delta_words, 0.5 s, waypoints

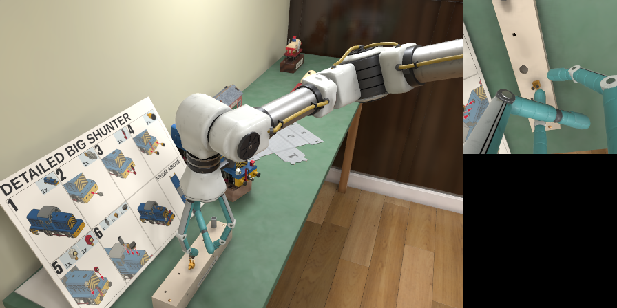R -59 591 624, -6 100 5, 39 7 -92, 46, tips 0 53 154, 15 9 200, -15 9 199. Base. Camera 676, 0 51 86, 100 -1 0

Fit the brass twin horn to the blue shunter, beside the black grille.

R left 6 down 1 away 17 tipnear 30 cw 20 tipright 3 close 1t500499500i500500500m500500500 B500500500
